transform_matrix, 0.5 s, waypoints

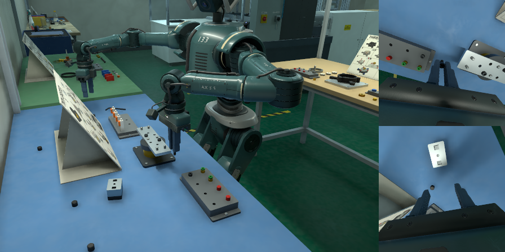R 523 -338 107, 1 1 -100, -50 -87 -1, 58. L 356 333 110, 1 0 -100, 15 -99 0, 12. Base. Camera 660 1094 556, -38 -82 -42, -91 42 1
right matrix: 0.867 -0.499 0.005 0.523 -0.499 -0.867 0.006 -0.338 0.002 -0.008 -1.000 0.107; gripper: 0.058
left matrix: 0.989 0.147 0.006 0.356 0.147 -0.989 0.003 0.333 0.006 -0.002 -1.000 0.110; gripper: 0.012
base: 0.000 0.000 0.000

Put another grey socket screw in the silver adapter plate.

right matrix: 0.867 -0.499 0.005 0.522 -0.499 -0.867 0.007 -0.338 0.001 -0.009 -1.000 0.107
left matrix: 0.618 0.786 0.005 0.374 0.786 -0.618 0.007 0.266 0.009 -0.001 -1.000 0.125; gripper: 0.000
